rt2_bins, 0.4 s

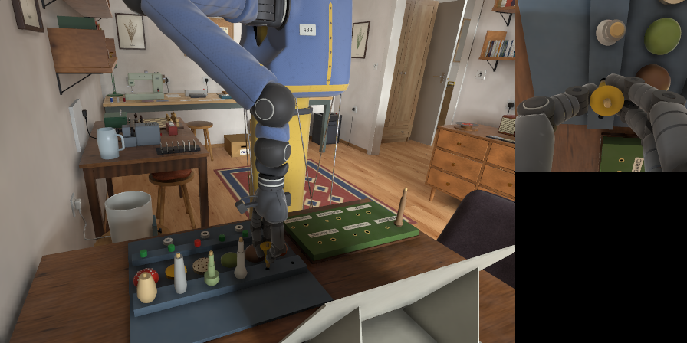R 733 -448 833, 0 1 -100, -100 -1 0, 6, tips 0 -14 176, 15 15 178, -15 15 178. Base. Camera 1310 -721 1293, -86 35 -36, 37 93 3

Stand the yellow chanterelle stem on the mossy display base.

0 103 162 157 128 128 128 255 128 128 128 128 127 128 128 128 128 128 128 128
